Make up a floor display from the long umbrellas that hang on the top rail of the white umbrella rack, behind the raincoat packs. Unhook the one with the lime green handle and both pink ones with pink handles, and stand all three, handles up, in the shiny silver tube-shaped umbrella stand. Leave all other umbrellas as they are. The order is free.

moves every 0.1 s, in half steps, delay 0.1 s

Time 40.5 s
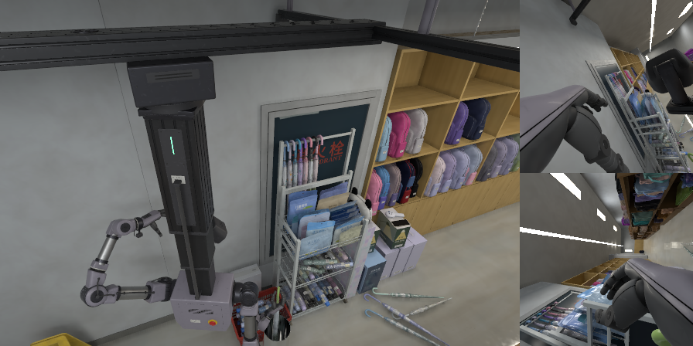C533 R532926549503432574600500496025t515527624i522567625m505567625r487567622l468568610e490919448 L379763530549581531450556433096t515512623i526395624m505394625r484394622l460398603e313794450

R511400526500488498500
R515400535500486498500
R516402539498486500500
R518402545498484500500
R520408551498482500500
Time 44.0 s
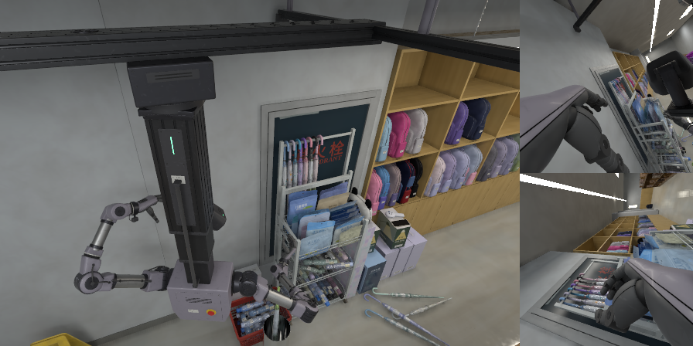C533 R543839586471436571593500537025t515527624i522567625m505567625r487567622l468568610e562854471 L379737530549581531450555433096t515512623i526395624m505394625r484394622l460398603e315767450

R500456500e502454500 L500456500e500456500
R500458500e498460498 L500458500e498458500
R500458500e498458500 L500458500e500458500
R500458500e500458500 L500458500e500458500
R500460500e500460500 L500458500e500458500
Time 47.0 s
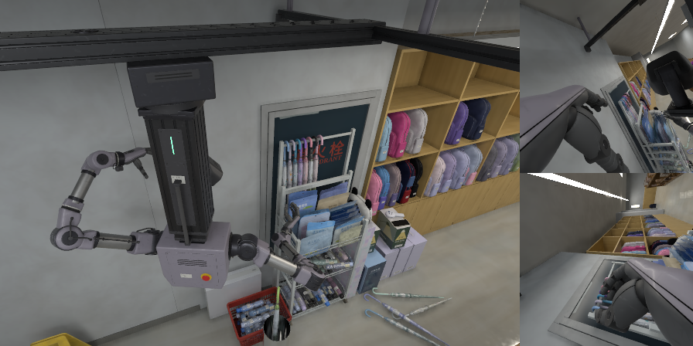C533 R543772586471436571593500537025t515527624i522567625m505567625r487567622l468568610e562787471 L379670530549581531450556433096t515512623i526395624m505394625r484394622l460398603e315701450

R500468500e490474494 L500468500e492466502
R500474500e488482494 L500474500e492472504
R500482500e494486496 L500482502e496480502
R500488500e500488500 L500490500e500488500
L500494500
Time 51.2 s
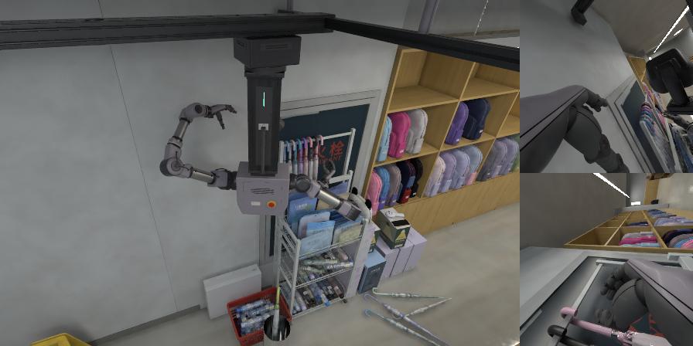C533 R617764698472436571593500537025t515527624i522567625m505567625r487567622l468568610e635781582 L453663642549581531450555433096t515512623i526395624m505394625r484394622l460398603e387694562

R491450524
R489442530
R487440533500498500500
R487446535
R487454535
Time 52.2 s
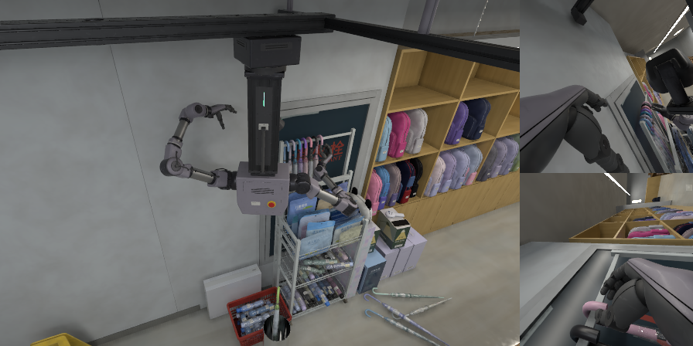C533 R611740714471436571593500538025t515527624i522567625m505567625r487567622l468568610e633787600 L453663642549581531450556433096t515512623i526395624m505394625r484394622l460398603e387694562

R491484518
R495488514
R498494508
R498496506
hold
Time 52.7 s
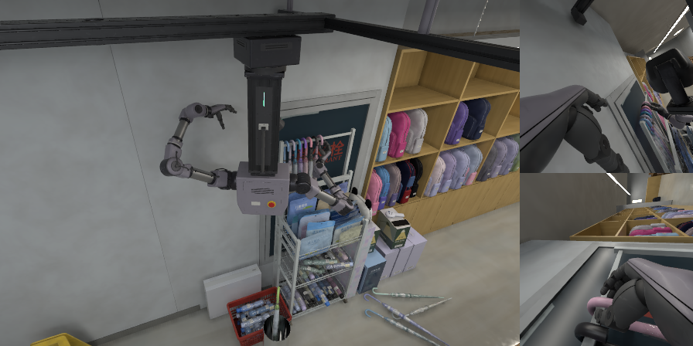C533 R610738717471436571593500538025t515527624i522567625m505567625r487567622l468568610e630790604 L453663642549581531450556433096t515512623i526395624m505394625r484394622l460398603e387694562

hold
hold
R500498500t500502500i500497500m500497500r500496500l501496500
R500498500500502502500t500504500i500496500m500495500r500494500l501495500
Ri500495500m500495500l501495500
Rt500503500i500495500m500495500r501494500l501494500
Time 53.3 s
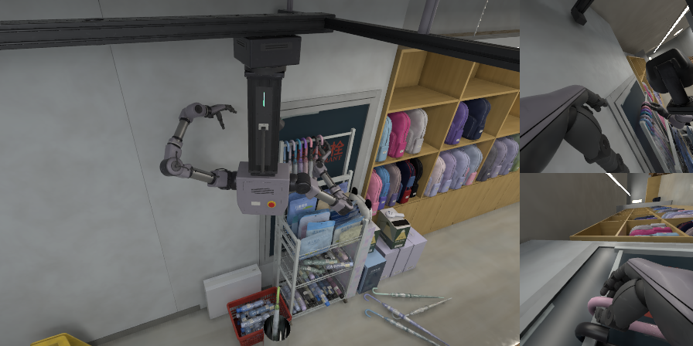C533 R610737718472436571593500537019t515529624i522564625m505563625r488562622l468564610e630791604 L453663642549581531450556433096t515512623i526395624m505394625r484394622l460398603e387694562

Rt500503500i500495500m500495500r501494500l501494500
Rt500503500i500495500m500495500r501494500l501494500
Rt500499500i500499500m500495500r501494500l501494500
Rt501511497i500494498m500497499r500498500l500498500
Rt502525491i499488495m500495497
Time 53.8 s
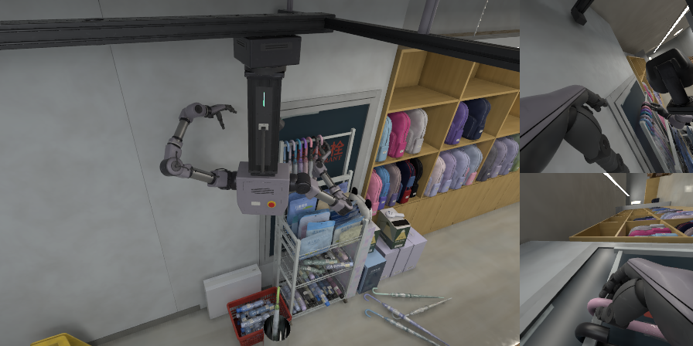C533 R610737717472436571593501537013t515530624i522559626m505558626r489554622l470555610e630791604 L453663642549581531450556433096t515512623i526395624m505394625r484394622l460398603e387694562

Rt504535484i499483493m500493495
R500498500t504532485m500491495
R500492500t504531486i498480492m500488495r500498500l500498500
R502480500500498498500
R502466498m500487494
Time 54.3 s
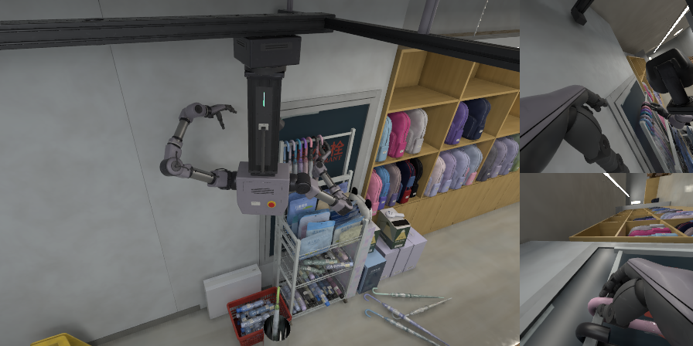C533 R610737718472436571593501537009t514535623i522559626m505559626r489553622l470555610e631789605 L453663642549581531450556433096t515512623i526395624m505394625r484394622l460398603e387694562

R502452496502500500500
R500436498504500504500
R498424504508500506500
R496424512518500509500
R491434520527500513500
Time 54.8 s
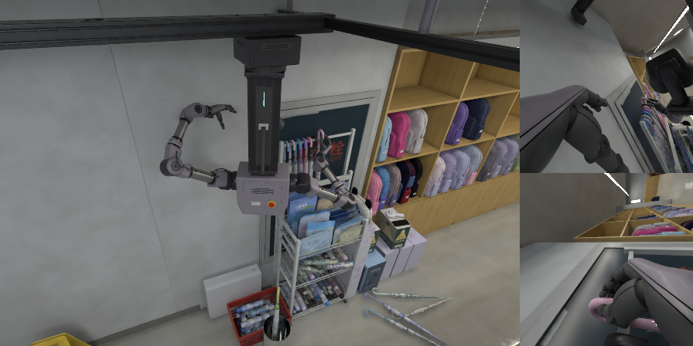C533 R610721717473432568593501538009t514535623i521559626m505559626r489552622l471554610e632786612 L453663642549581531450556433096t515512623i526395624m505394625r484394622l460398603e387694562

R489436526533502515500
R489434526533502515500
R489426522526500513500t507530486
R493426514516500507500
R496420502508506504500
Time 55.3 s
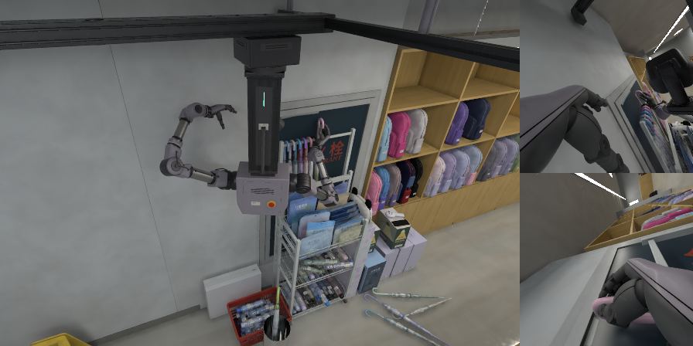C533 R607702722483415549592503538009t514535623i522559626m505558625r489552622l471554610e613796636 L453663642549581531450555433096t515512623i526395624m505394625r484394622l460398603e387694562

R496420492506510502500
R495414486504514502500
R493410484504520502500
R491402486504522500500
R490396488504522500500
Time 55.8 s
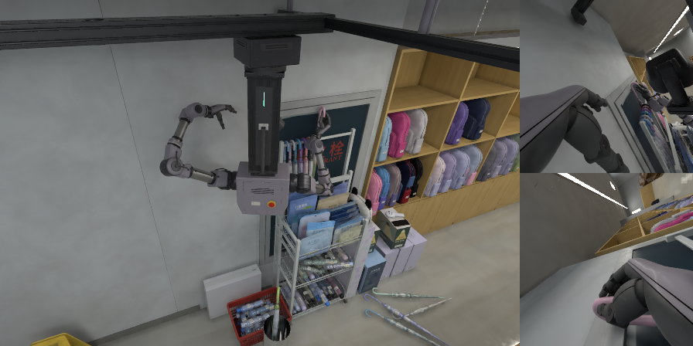C533 R606680720490412547596503526008t515535623i522559626m505558625r489552622l471553610e605787652 L453663642549581531450555433096t515512623i526395624m505394625r484394622l460398603e387694562

R490394490502522500500
R488394494500522500500
R488388496502522500500
R490386496502520502500i498479491
R490386496500516502500
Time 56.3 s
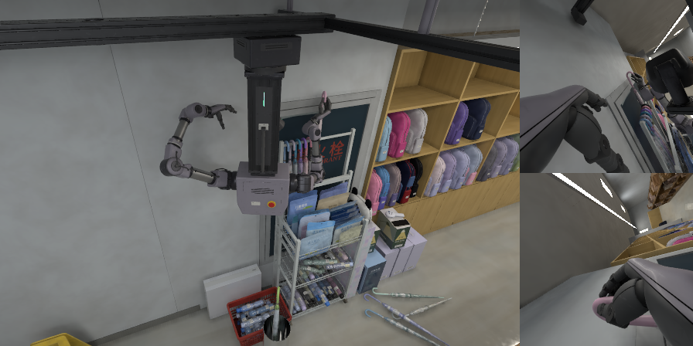C533 R604652718499412547600503507008t515535623i522559626m505558625r489552622l471553610e591768671 L453663642549581531450556433096t515512623i526395624m505394625r484394622l460398603e387694562

R492388496500510500500
R494390496
R496390494502502498500
R496388490504500498500
R496390488
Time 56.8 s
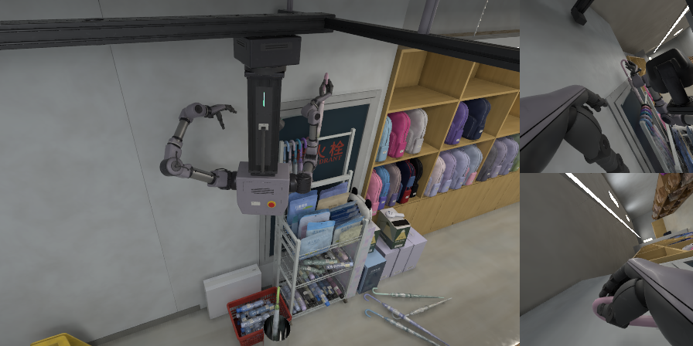C533 R602623716502411546600502500008t515535623i522559626m505558625r489552622l471553610e583742678 L453663642549581531450556433096t515512623i526395624m505394625r484394622l460398603e387694562

R495388484502500498500
R495392482502500496500
R493390478
R491394476502500496500
R489392472502500496500
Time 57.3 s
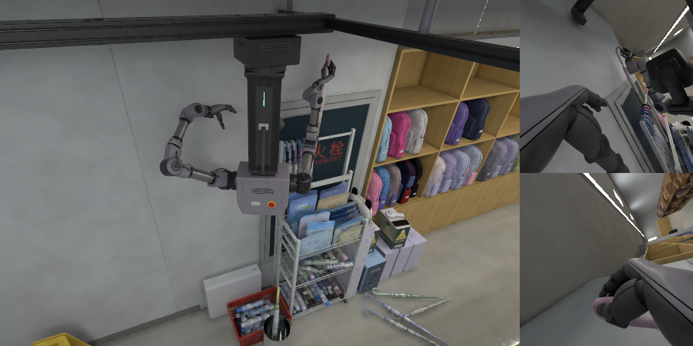C533 R600594712500410544600500500008t516535623i522559626m505558625r489552622l471553610e579715675 L453663642549581531450556433096t515512623i526395624m505394625r484394622l460398603e387694562

R489396468502500496500
R489404466502498496500
R488406459502500496500
R488414457500500496500
R488418455500500496500
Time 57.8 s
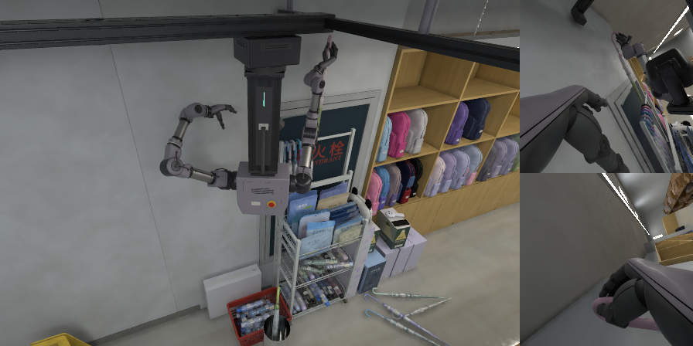C533 R597568703497409542600497500008t516535623i522559626m505557625r489552622l471553610e575690663 L453663642549581531450556433096t515512623i526395624m505394625r484394622l460398603e387694562

R488426455500500496500
R490438456500500496500
R492444454
R496452456498500498500t504529487i498478490m500490495
R500458450498500500500
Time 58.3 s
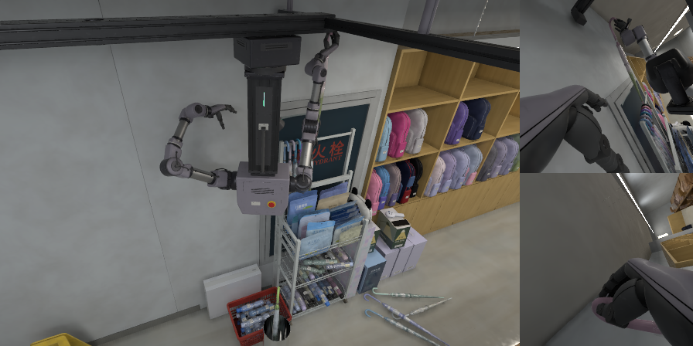C533 R594551691494409542600494500008t516535623i522559626m505557625r489552622l471553610e572673647 L453663642549581531450556433096t515512623i526395624m505394625r484394622l460398603e387694562

R506468446498500502500
R510476440496500506500
R512482438494500508500
R510484438492500510500
R510490450492500510500
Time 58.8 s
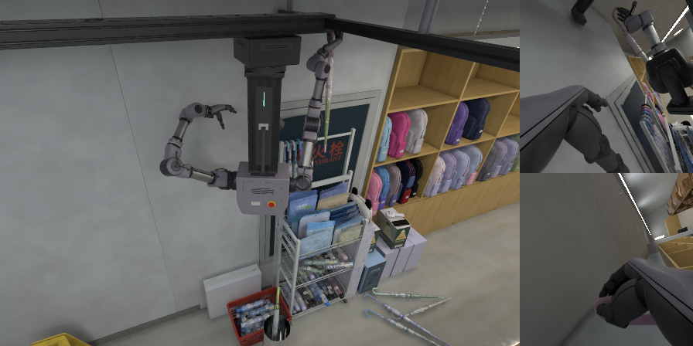C533 R596544676498411545600498500008t516535623i522559626m505557625r489552622l471553610e573667638 L453663642549581531450556433096t515512623i526395624m505394625r484394622l460398603e387694562

R507494464494500508500
R507498474496500506500
R503498486
hold
hold
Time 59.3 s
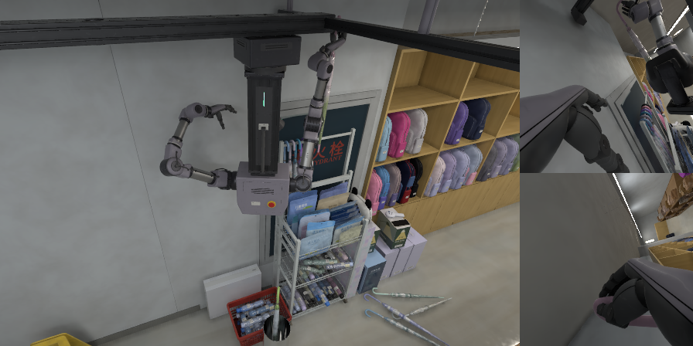C533 R598543669503413550600503500008t515535623i522559626m505557625r489552622l471553610e573665635 L453663642549581531450556433096t515512623i526395624m505394625r484394622l460398603e387694562

hold
hold
B496502500
B490505500
B482510500
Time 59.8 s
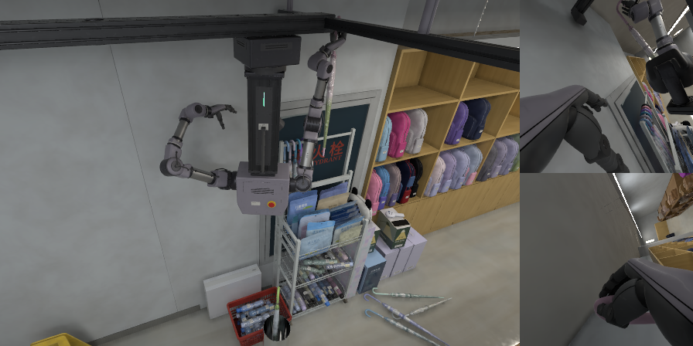C533 R597543668503413549600503500008t515535623i522559626m505557625r489552622l471553610e572665633 L453663641549581531450556433096t515512623i526395624m505394625r484394622l460398603e386694561

B475513500
B468517500
B462520500
B455524500
B451526500
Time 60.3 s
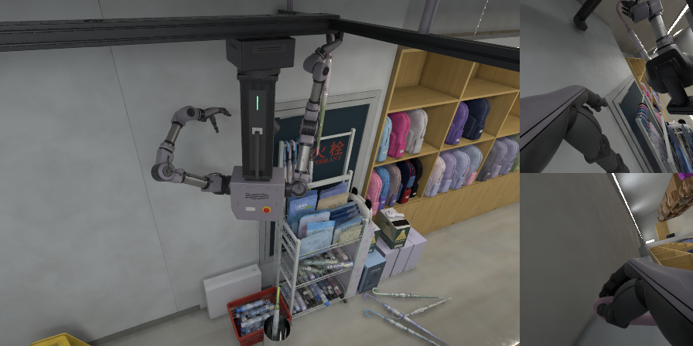C533 R588543652503413549600503500008t515535623i521559626m505557625r489552622l471553610e561665616 L443663625549581531450556433096t515512623i526395624m505394625r484394622l460398603e376694544

B446528500
B443530500
B439532500
B437534500
B436534501
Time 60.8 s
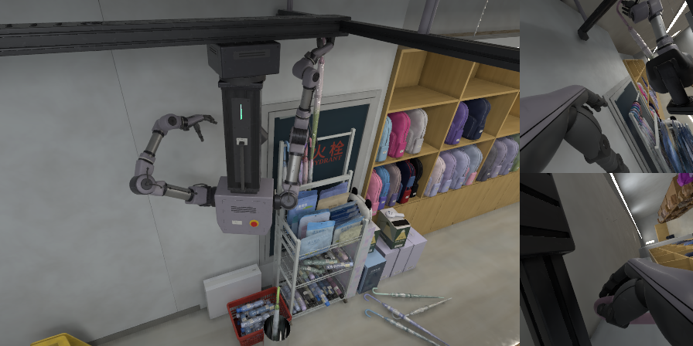C533 R570543623503413550600503500008t515535623i521559626m505557625r489552622l471553610e543665586 L426663596549581531450556433096t515512623i526395624m505394625r484394622l460398603e358694514

B435534501
B435534500
B437533500
B440532500
B442531500
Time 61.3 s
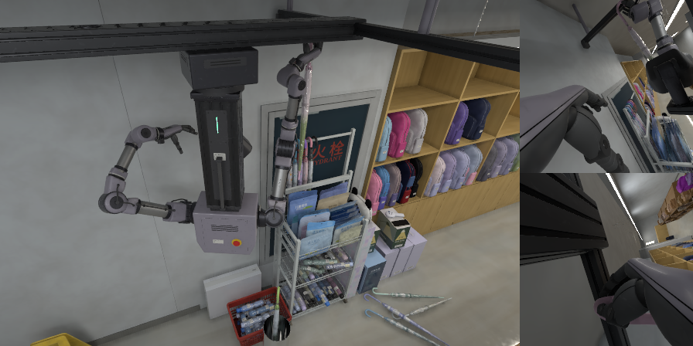C533 R551543591503413549600503500008t515535623i521559626m505557625r489552622l471553610e524665554 L406663564549581531450556433096t515512623i526395624m505394625r484394622l460398603e339694481

B446528500
B450526500
B457523500
B463520500
B468517500
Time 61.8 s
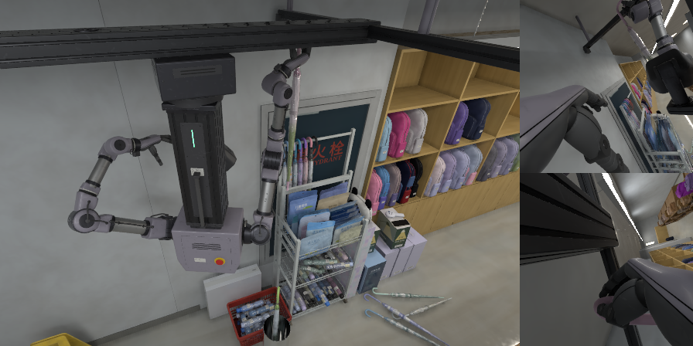C533 R535543566503413550600503500008t515535623i521559626m505557625r489552622l471553610e509665530 L391663538549581531450556433096t515512623i526395624m505394625r484394622l460398603e324694457

B475513500
B482510500
B490506500
hold
hold
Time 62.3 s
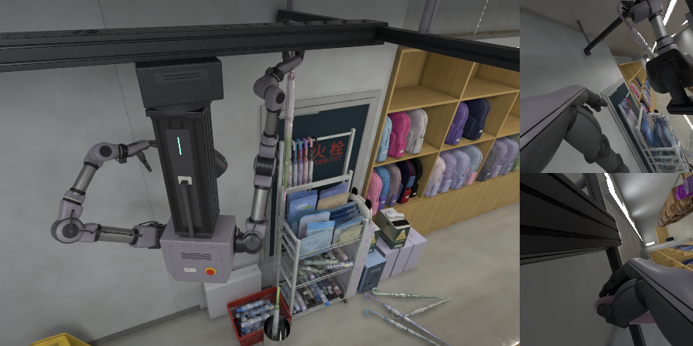C533 R529543556503413550600503500008t515535623i521559626m505557625r489552622l471553610e504665522 L385663529549581531450556433096t515512623i526395624m505394625r484394622l460398603e319694449

hold
hold
hold
R506512508
R511526516
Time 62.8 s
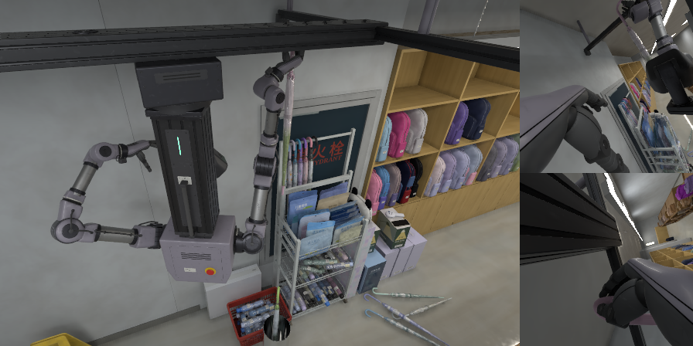C533 R530543556502413549600503500008t515535623i521559626m505557625r489552622l471553610e505666524 L385663529549581531450556433096t515512623i526395624m505394625r484394622l460398603e319694449

R517544531500502500500
R521558535500502500500i498477489
R528576545498504500500
R532586549
R532590553500502500500
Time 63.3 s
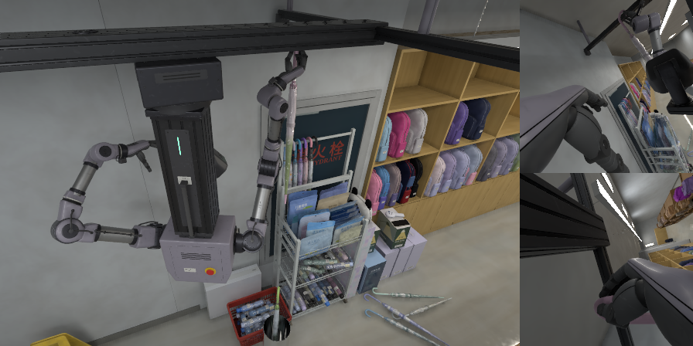C533 R535558565504414551600503498008t515535623i521559625m505557625r489552622l471553610e512683544 L385663529549581531450555433096t515512623i526395624m505394625r484394622l460398603e319694449

R530596553498502500500
R528594547498504500500
R526594545
R524596545498502500500
R522600543
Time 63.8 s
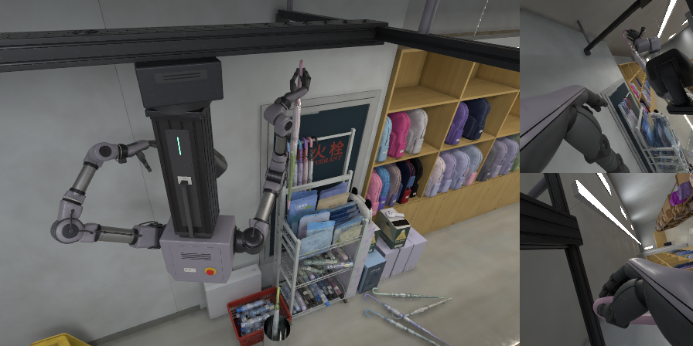C533 R543584577505415552600503496008t515535623i521559625m505557625r489552622l471553610e522709557 L385663529549581531450555433096t515512623i526395624m505394625r484394622l460398603e319694449

R519602537498502500500
R515604535496502500500
R509602530
R507606526498500500500
R505606524496500500500
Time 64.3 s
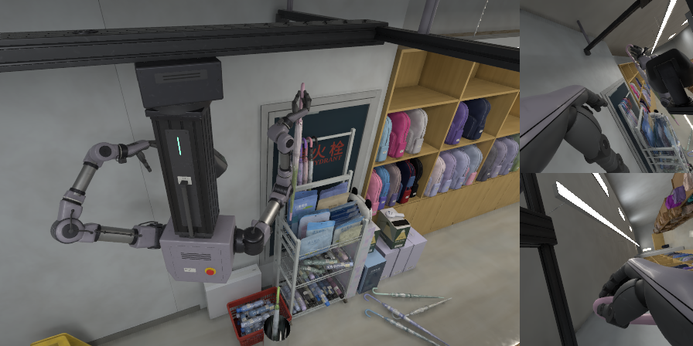C533 R547612587505416554600503495008t515535623i521559625m505557625r489552622l471553610e532735559 L385663529549581531450555433096t515512623i526395624m505394625r484394622l460398603e319694449

R503604522496500500500
R501606522496500500500
R501604522494500500500
R501608522494500500500
R501608520494500502500
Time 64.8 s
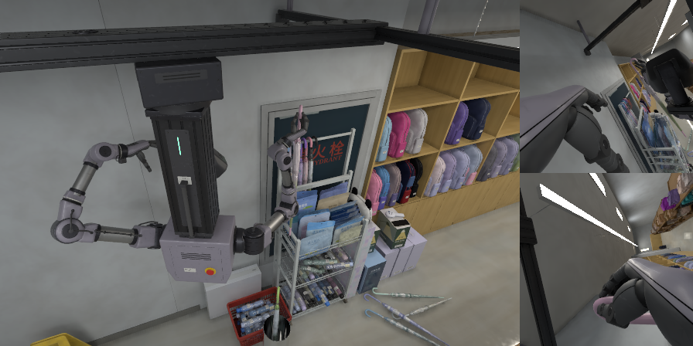C533 R547640592505418558600503495008t515535623i521559625m505557625r489552622l471553610e541759551 L385663529549581531450556433096t515512623i526395624m505394625r484394622l460398603e319694449

R501608518494500502500
R501606516494500500500
R501606514494500500500t506528488m500490496
R499606514494500500500
R500608512494500500500
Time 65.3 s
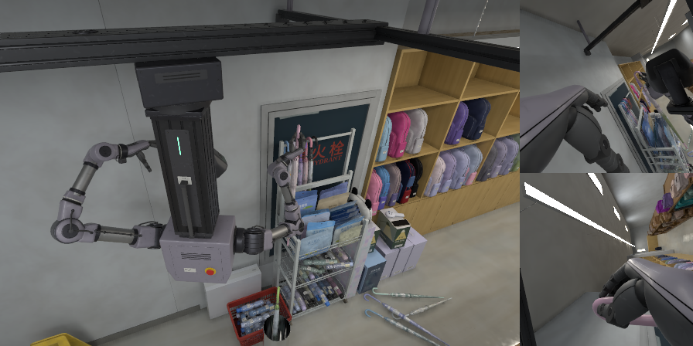C533 R548670597506422562600503495008t515535623i521559625m505557626r489552622l471553610e547779537 L385663529549581531450556433096t515512623i526395624m505394625r484394622l460398603e319694449

R500608510494500500500
R500606508494500502500
R500608508494500502500
R500610504494500500500
R500610498494500500500
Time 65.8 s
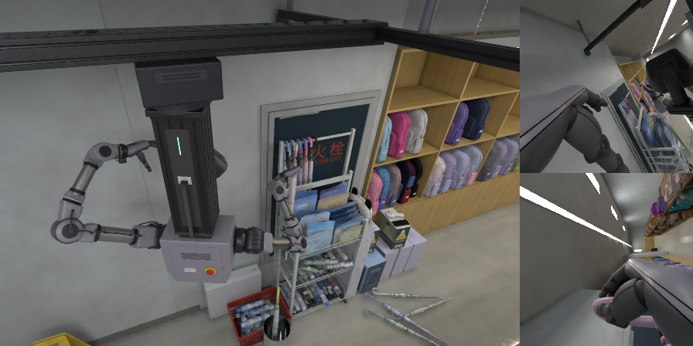C533 R547699599506425566600503495008t515535624i521559625m505557626r489552622l471553610e548794520 L385663529549581531450556433096t515512623i526395624m505394625r484394622l460398603e319694449

R500608488494500502500
R499608480494500502500
R499604472494500500500
R497602464494498500500
R498604458492498500500
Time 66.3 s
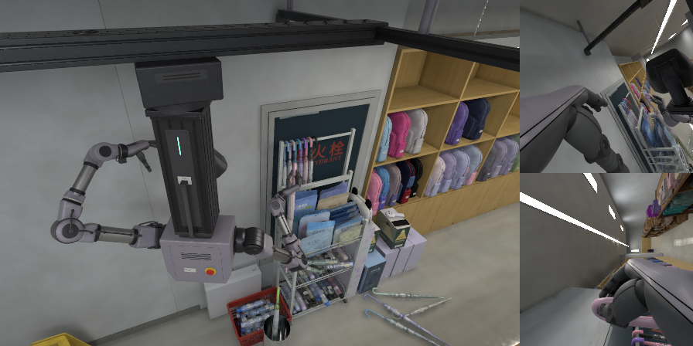C533 R547728594506429570600503495008t515535624i521559625m505557626r489552622l471553610e548804498 L385663529549581531450556433096t515512623i526395624m505394625r484394622l460398603e319694449

R498602456494500500500
R500600456494500500500
R498600458496500502500
R500600458496500502500
R498604460
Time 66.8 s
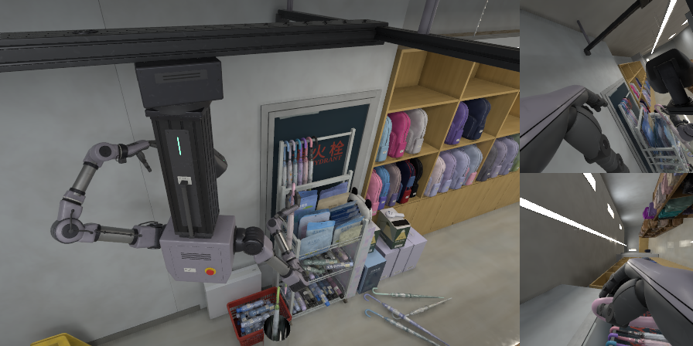C533 R547755582506432573600503495008t515535624i521558625m505557626r489552622l471553610e542811475 L385663529549581531450556433096t515512623i526395624m505394625r484394622l460398603e319694449

R500602462
R497606466
R497608466
R497606466500500502500
R499604466m500490494
